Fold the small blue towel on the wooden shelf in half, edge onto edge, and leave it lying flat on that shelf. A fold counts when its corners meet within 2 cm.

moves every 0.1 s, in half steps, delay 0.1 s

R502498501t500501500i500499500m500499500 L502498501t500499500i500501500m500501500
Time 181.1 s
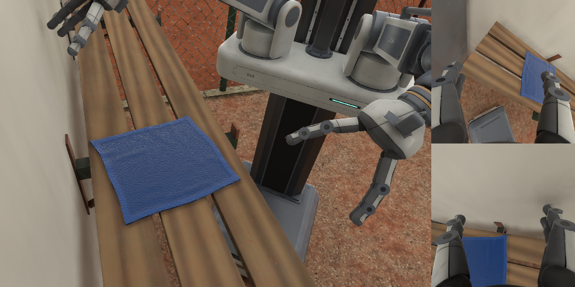C542 R433571395440565453447512584126t500425646i512574647m488574647e487541438 L550588330430565471437462567126t500575645i512426647m488426647e600554371

R506502502501498498500t500509500i500491500m500491500 L495500509500502500500t500491500i500509500m500509500
R511510499502494494500t500512500i500488500m500488500 L486504514500506497500t500488500i500512500m500512500
R515520497505490491500t500511500i500489500m500489500 L474510522498510493500t500489500i500511500m500511500
R521528497507486488500t500508499i500490499m500490499 L466514531496514492500t500492500i500511500m500511500
R527536496507482485500t500506500i500489500m500489500 L457518542496516489500t500493500i500511500m500511500
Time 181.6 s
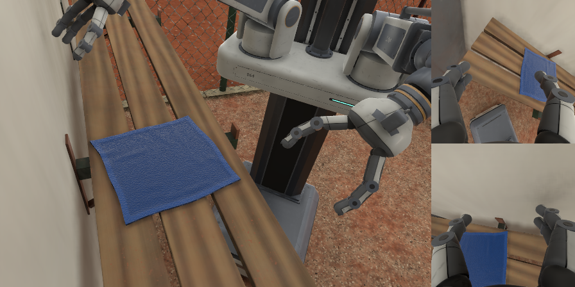C542 R435575395446569452444512582106t500438646i512561647m488561647e487542438 L546590333431567474439464571107t500563646i512439647m488439647e597554372

R531542497507478485500t500506500i500489500m500489500 L450520550496520489500t500494500i500511500m500511500
R531544497509474486500t500506500i500488500m500488500 L445522556495522488500t500494500i500511500m500511500
R531542497507470488500t500507500i500489500m500489500 L444522557493524489500t500494500i500511500m500511500
R528540498506468490500t500508500i500489500m500489500 L445522559492524488500t500493500i500511500m500511500
R525538498505468494500t500508500i500488500m500488500 L447522560492524488500t500492500i500511500m500511500
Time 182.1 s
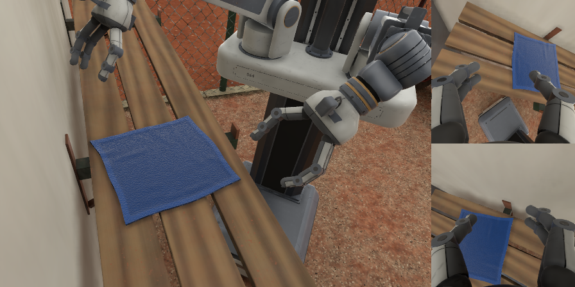C542 R443586393466577447428515568080t500447646i512544647m488544647e484546439 L533596346434573484450474583081t500553646i512455647m488455647e586556378

R523538498504468495500t500509500i500488500m500488500 L448522561492524488500t500491500i500512500m500512500
R518536497501468498500t500509500i500489500m500489500 L450520560492522491500t500491500i500512500m500512500
R514534499500468500500t500509500i500495500m500495500 L451520561492522491500t500491500i500511500m500511500
R513532498499468502500t500511500i500496500m500496500 L452520564489524491500t500491500i500506500m500506500
R510532498497468503500t500512500 L452522564489524491500t500489500i500504500m500504500
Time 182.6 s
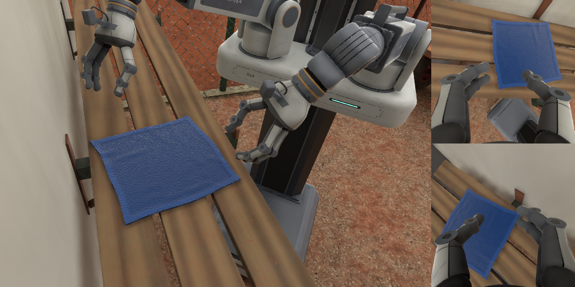C542 R449596392483579441412515545053t500460646i512530647m488530647e480553441 L519602362439579491466485593052t500540646i512471647m488471647e573558386

R507534498495470506500t500503499i500495499m500495499 L453522565491524492500t500488500
R504532498492470506500t500511497i500489497m500489497 L456522565491524492500t500496499i500505499m500505499
R501532498492470509500t500504499i500497499m500497499 L457522566490522494500t500488496i500511497m500511497
R497534500491470511500t500512498i500494499m500494499 L457524566490522494500t500495499i500503499m500503499
R497534500491472511500t500499501i500506501m500506501 L459526567490522494500t500498501i500497501m500497501
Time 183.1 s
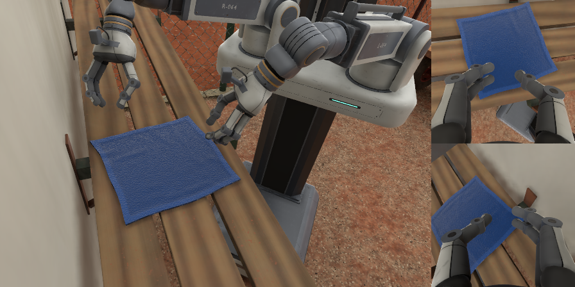C542 R450605391496575434402511519033t500473644i512523645m488523645e474562443 L507609379443582495486496599029t500526644i512480645m488480645e562561397

R496534499490474512500i500505501m500505501 L462526567491522495500
R494534498488474514500 L463528568491522495500t500502501i500496501m500496501
R491536498486474514500 L465530570491520495500
R487538500484476516500 L468530569491520495500
R487538500486478517500 L471530565493520496500
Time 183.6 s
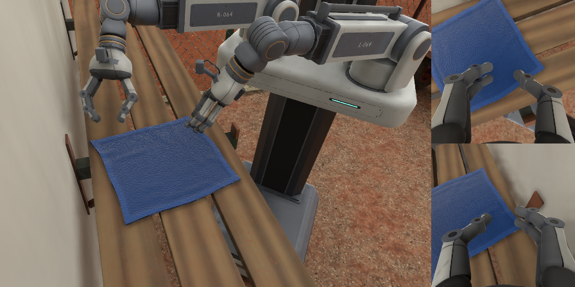C542 R448615391504567426400500494038t500472645i512527646m488527646e468572446 L497617397447585498505505600035t500527646i512475647m488475647e552566409

R490536499487482515500 L475528560494518498500
R491532498488484514500 L480524551494514498500
R493528499488488511500 L485522545494510498500
R493522499489490509500 L489518535497508497500
R494518500494492508500 L492514528498508499500
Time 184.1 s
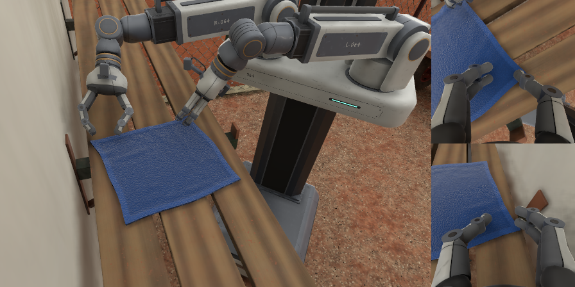C542 R445624390508559420403487480039t500472645i512527646m488527646e463584448 L491624411450586500518511598035t500527646i512475647m488475647e546571419

R497510500496496505500 L496508517
hold
L502496501500500500500
hold
hold
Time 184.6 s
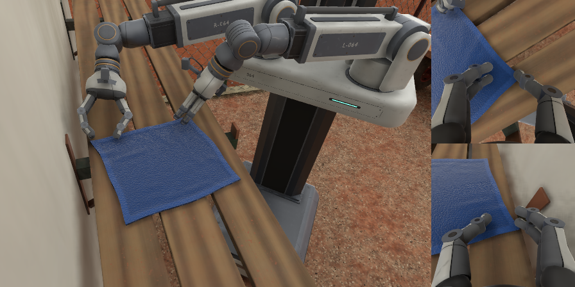C542 R444626390508557418404483478039t500472645i512527646m488527646e462587449 L490626414450587501521511597035t500527646i512475647m488475647e544573422

hold
R503496500
R504494498 L503496500
hold
hold
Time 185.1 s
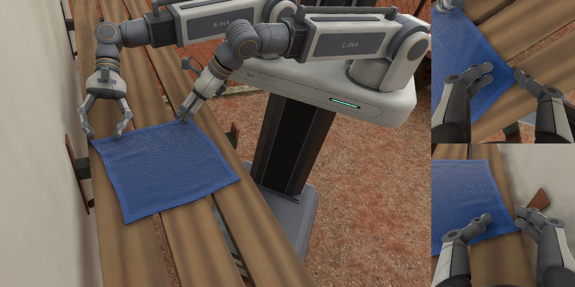C542 R445626390508557418404483478039t500472645i512527646m488527646e462587449 L490626414450587501521511597035t500527646i512475647m488475647e544573422

L503498500
R502500501 L503500500
R503502500 L504504498
R503504500 L504506498
R504506498 L504506498
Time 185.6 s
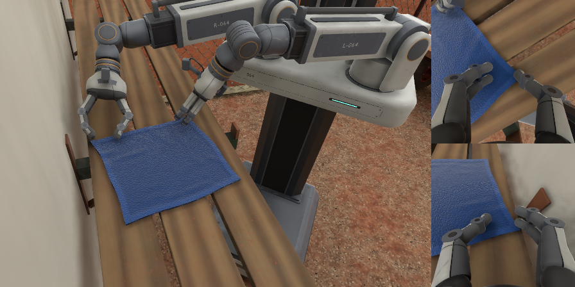C542 R445626390508557418404483478039t500472645i512527646m488527646e462587449 L490626414450587501521511597035t500527646i512475647m488475647e545573422

R504506498 L504506498
R506506500500498500500 L504508498
R506506500 L504508498
R503506500 L504508498
R503506500 L504506498
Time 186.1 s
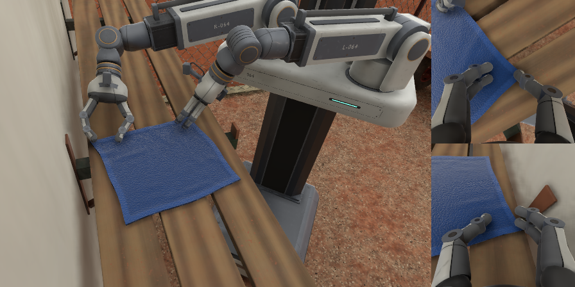C542 R445629389509557419404483478039t500472645i512527646m488527646e462589448 L491629413450587501521511597035t500527646i512475647m488475647e545575421

R503506500 L501506498
R503508500 L501506498
R502508501 L501508498
R502506501 L503508500
R501498498t500499501 L503498500
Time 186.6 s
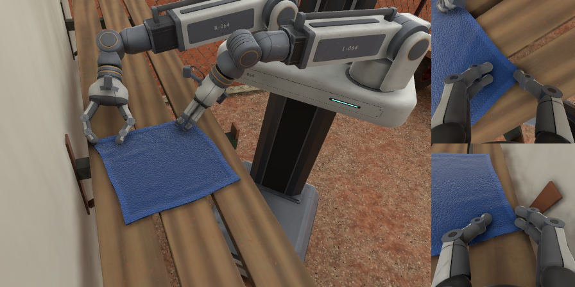C542 R446630389509557418404484478038t500472645i512527646m488528646e462591448 L491630413450586501521511597035t500527645i512475647m488475647e545577421

R500496500t500498501
L500498500
Rt500498501m500500501
hold
hold
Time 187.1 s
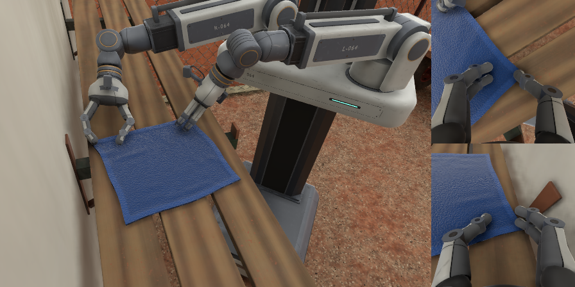C542 R445630389509557419404484478039t500472646i512527646m488528647e462591448 L491630413450587501521511597035t500527646i512475647m488475647e545576421

R503502500500498506500t500498500 L502502501497504500500
R503504500499496510500t500504500i500497500m500495500 L503506500494508500500t500496500i500505500m500504500
R507506501499494510500t500505500i500496501m500494500 L501506496493510502500t500495500m500505500
R510508501500492513500t500505500i500496500m500494499 L502508488492512501500i500505500m500505500
R512508502500490516500t500505500i500495500m500494499 L500510484488518498500t500495500i500506500m500505500
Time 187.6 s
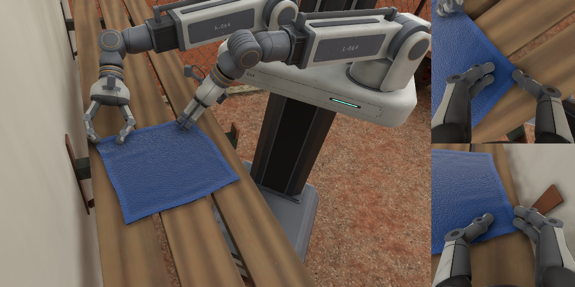C542 R447630390509557418406479475031t500476645i512525647m488524647e463591448 L491630413449586501526515595029t500524645i512478647m488477647e545577421

R512508502500490518500t500504501i500495500m500494500 L500510484486522498500t500496500i500505500m500505500
R512508502499486523500t500503501i500495500m500495500 L500510484483526499500t500496501i500505500m500505500
R512508502498480530500t500503501i500495500m500495500 L502510486480530499500t500497501i500506500m500505500
R507508501499478533500t500502501i500495500m500494500 L501510490480530499500t500497501i500506500m500505500
R504508501497478531500t500502502i500495500m500495500 L500510494484524500500t500498501i500506500m500505500
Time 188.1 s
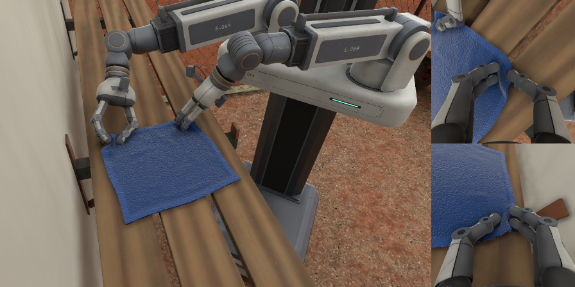C542 R450631390508557418416460464013t500488644i512518647m488517647e467591449 L491631410450586501546526585013t500515644i512486647m488485647e545577419

R500508500499486523500t500501502i500495500m500495500 L500510497490514499500t500498502i500506500m500505500
R498508499501494511500t500501502i500495500m500494500 Lt500499502i500506500m500505500
R498506499t500501502i500495500m500494500 L500508497497502500500t500499502i500506500m500506500
Rt500501502i500495500m500493499 Lt500498501i500506499m500506499
Rt500502502i500495500m500492499 Lt500498501i500507499m500507499
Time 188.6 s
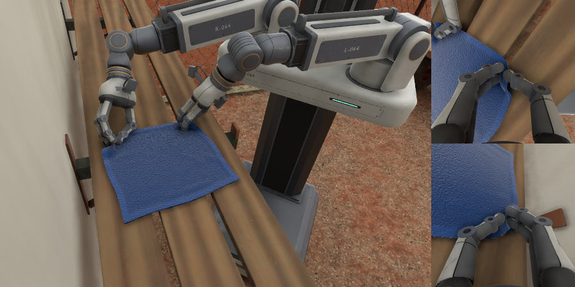C542 R451631390508557419425450457000t500495644i512511647m488513648e468591449 L492631410449586500554531579000t500509644i512494647m488489648e545577419

Rt500503501i500495500m500496498 Lt500498501m500502499
Rt500503501i500495500 Lt500497501m500502499
R498504496t500499500i500494500 L500506497t500497501
R498498496500502497500t500499500i500494499 L500502497503498500500t500496501
R500492497501504496500t500505498i500495498m500491497 L498494496504494498500t500496498i500505498m500507497
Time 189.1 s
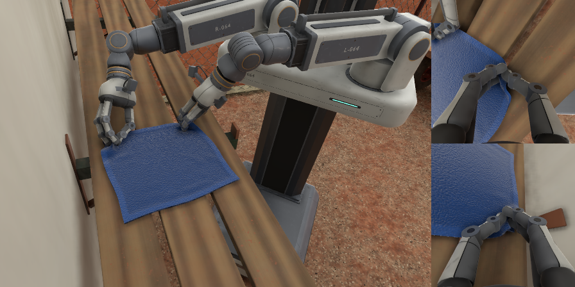C542 R451631390508558419425450457000t500497645i512506648m488514648e468591449 L492631410449586500554531578000t500505645i512498647m488488648e546577419

R501482496502506491500t500516492i500488493m500484493 L501484496506490500500t500486492i500514493m500517493
R504474495501506490500t500525485i500482489m500477489 L504474495507488501500t500477485i500521489m500524489
R506468492499508489500t500527482i500480488m500474487 L506468492507488501500t500482490i500515492m500519492
R508470491501508490500 L506470492506488500500t500488494i500509496m500514495
R505480494501506493500 L505480494506492500500
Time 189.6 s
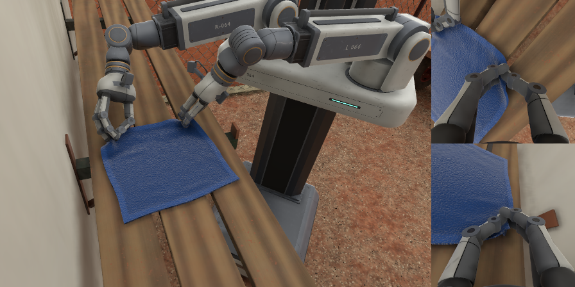C542 R451626389508557418418457462000t500499645i512502645m488512648e468588449 L492626408450586500546526585000t500504645i512501646m488490647e546574418

R503492497
L503498500500500500500i500509495
hold
hold
hold
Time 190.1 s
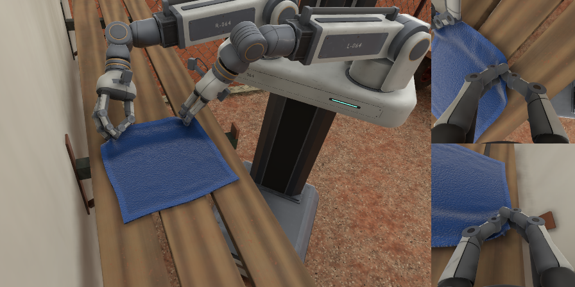C542 R451625388508557419417459463000t500499644i512501645m488512648e469586448 L492624408450587500544525586000t500505645i512501646m488490648e546572417

hold
R504488498 L504490495501500498500
R506476492500498497500 L505478491501500496500
R510466485 L509468484501502493500
R514462478 L514464478501504493500
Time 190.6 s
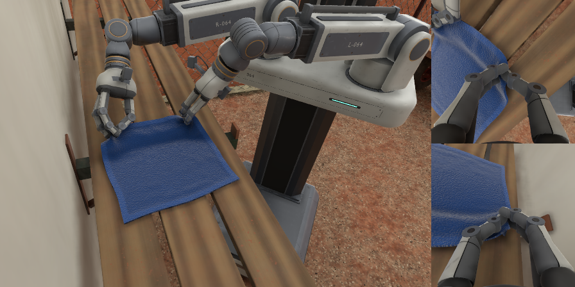C542 R452622387509557419417460462000t500499644i512501645m488512648e469584447 L493622407452588501545524586000t500505645i512501646m488490648e546570416

R523460467 L521462466500508497500
R530460455 L526464457499512502500
R535468449 L531472450500516506500
R536480444 L535484446501518511500
R536496444 L535496443503518518500
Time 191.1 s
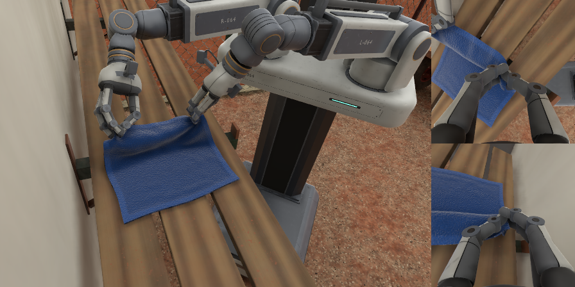C542 R458613377509558419417460462000t500499644i512501645m488512648e473577440 L499614396452587506553524581000t500505645i512501646m488490648e549563407

R536506444 L536508444505518522500
R534520447 L534522447505518525500
R531530450 L531530450505518525500
R526538459 L526536459505514525500
R521540468 L521538468506510524500
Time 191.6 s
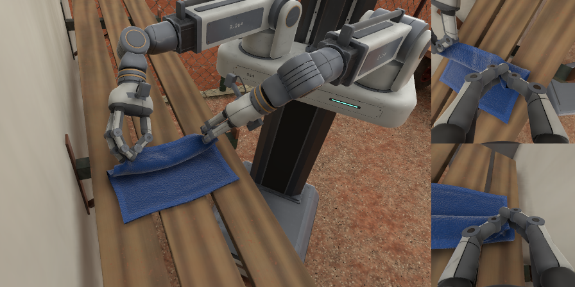C542 R467618362509557419417460462000t500499644i512501645m488512648e480580429 L507618383437575519560532573000t500505645i512501646m488491648e562571391

R515538479 L518538479506506518500
R510532488 L513534485504504514500
R508526494 L508526494502502510500
R505520497 L505520497
L503510500500500503500
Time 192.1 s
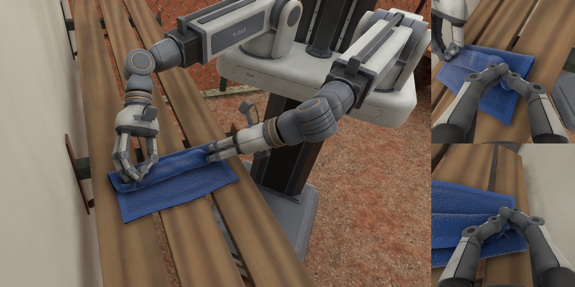C542 R470627358509557419417460462000t500499644i512501645m488512648e482588424 L510627378428565524558538572000t500505645i512501646m488491648e569584383

R502502501
R502498501
hold
hold
hold
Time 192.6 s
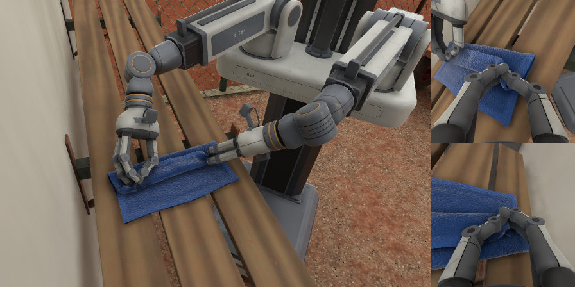C542 R470628358509557419417460462000t500499644i512501645m488512648e482589424 L510628378427564524558538572000t500505645i512501646m488491648e570585383

hold
R499498502 L500498503
hold
hold
hold
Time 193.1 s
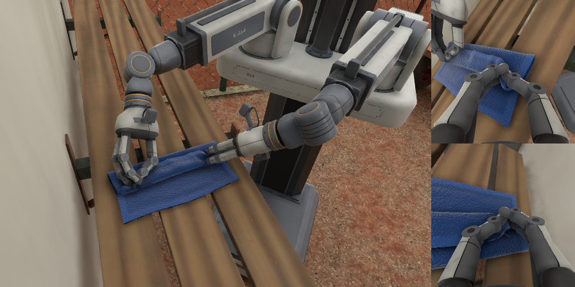C542 R469628358509557419417460462000t500499644i512501645m488512648e482589424 L510628378427564524558538572000t500505645i512501646m488491648e570585383

Rt500521486i500486492m500478489 L502498501500502500500t500491494i500506496m500510495
R502498501501502498500t500502495i500502498m500493495 Lt500504499i500492500m500499498
R500498500501506493500t500480501i500515501m500509499 L500498500502500501500t500518500i500483500m500486499
R501496498500510487500t500474501i500521501m500516499 L503498500504496498500t500519501i500478501m500481500
R500496497501512483500t500472502m500518500 L504498498508492496500t500522501i500478501m500482500
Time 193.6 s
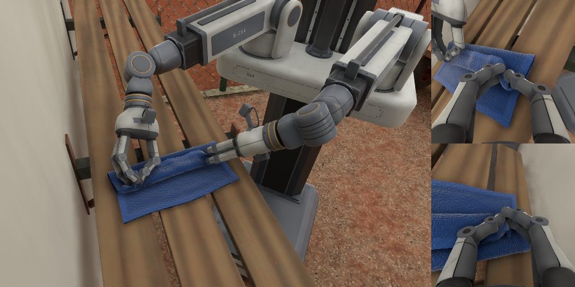C542 R469628358509557419414463464004t500490644i512508645m488515646e482589424 L510628378427564525558538572009t500514645i512492646m488485646e570585383

R500496497504514480500i500516501m500511500 L506496500510492498500t500515500i500484500m500490500
R498498496504514480500t500489500m500504500 L506496500510492498500t500512500i500491500m500497500
R498496496503512481500 L506498500507494498500t500508500
R500496494500512484500t500497500i500499500 L507498498504496498500
R502496491500510487500t500506499i500494499m500497499 L510496495504498498500
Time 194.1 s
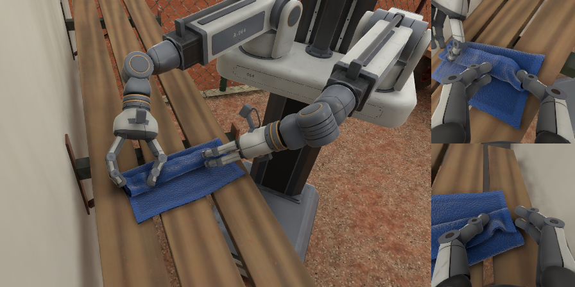C542 R469628357509558419406479474045t500466645i512528646m488528646e481588423 L511628378427564525554531578043t500532645i512473647m488472647e570585382

R506496484502508488500t500515498i500489498m500492499 L515494489504496498500t500502500
R508494478501508490500t500502501i500502501m500500501 L517494483504496498500t500500501
R512492473501506493500t500501500i500498500m500498500 L519494477504496498500t500499501
R516492469500504494500t500506499i500493499m500493499 L522494471504496498500t500498501
R518492466500504494500t500498500i500505500m500503500 L523492467504496498500t500497500
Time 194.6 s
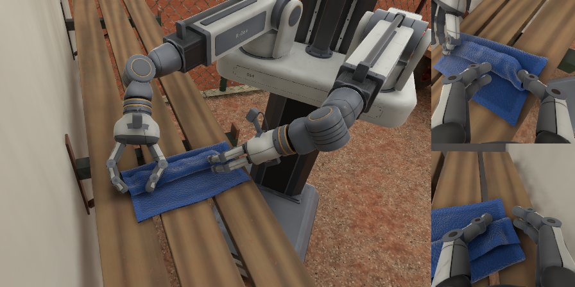C542 R470627351509558419403488480034t500473645i512523646m488525646e482588419 L515627374428564525552527581044t500533646i512472647m488472647e573585379

R520490464501504496500t500497501 L524490465504496498500t500497500
R520486464m500506501 L524488465t500497500
R521484466 L524486465
R521478468 L521478468
R520468473 L519468471
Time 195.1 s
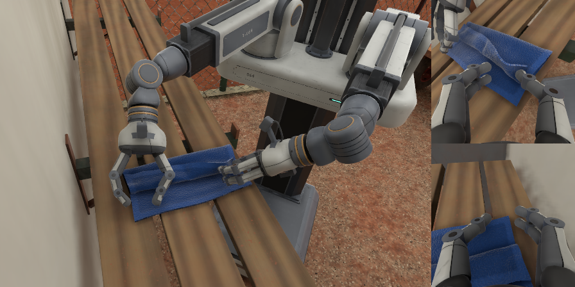C542 R475625342509558419402490482039t500471645i512528646m488527646e485586411 L521624364428564525550524583040t500530646i512472647m488472647e577583372

R514452483 L517452477
R508438496 L519438484
R500422518 L523424491
R495416540 L529418496
R489422559498500499500 L538424498
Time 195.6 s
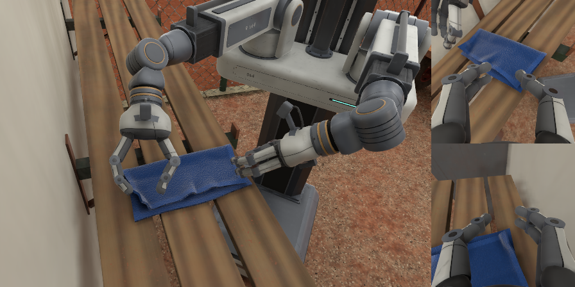C542 R477610341509558419402490483039t500471645i512528646m488528646e488576409 L526610359428564525550524583040t500529646i512472647m488472647e580573367

R487436568 L543436499
R488454561 L537454500
R492468543 L526468501
R495482522 L513484500
hold
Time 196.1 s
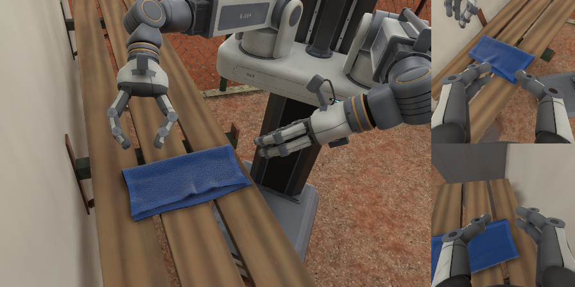C542 R475597355509557419402491483039t500471645i512528646m488528646e486565421 L534597359428564525550524583040t500529646i512472647m488472647e588561367

hold
hold
hold
hold
hold
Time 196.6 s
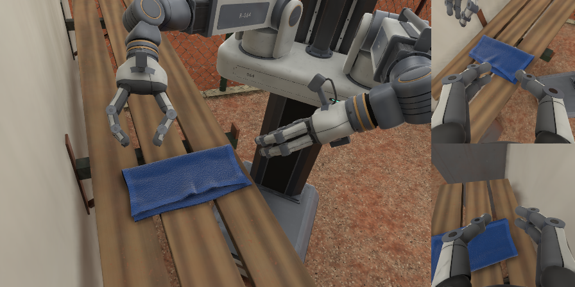C542 R474597355509557419402491483039t500471645i512528646m488528646e486564422 L534597359428564525550524583040t500529646i512472647m488472647e588561367

R502498501
hold
hold
hold
hold
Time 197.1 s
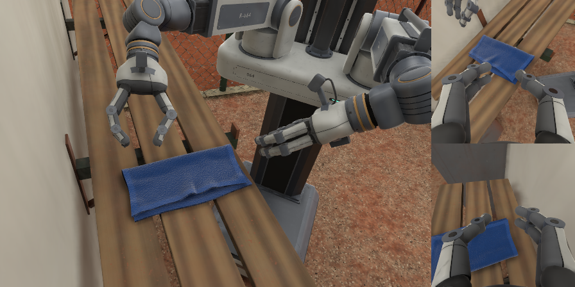C542 R474597355509557419402491483039t500471645i512528646m488528646e486564422 L534597359428564525550524583040t500529646i512472647m488472647e588561367

hold
hold
hold
hold
hold
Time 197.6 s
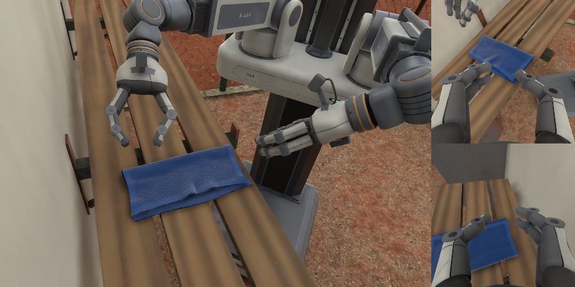C542 R474597355509557419402491483039t500471645i512528646m488528646e486564422 L534597359428564525550524583040t500529646i512472647m488472647e588561367

done
